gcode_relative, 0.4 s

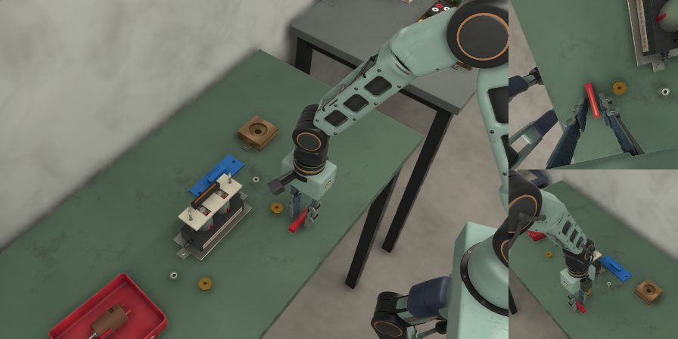R 419 -96 885, 0 0 -100, 93 -36 0, 27. Base. Camera 333 531 1841, 19 -59 -79, -95 -31 1

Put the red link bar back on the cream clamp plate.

G91 G1 X-0.1 Y0.1 Z-0.2 A0.0 B0.0 C0.0 S7.0
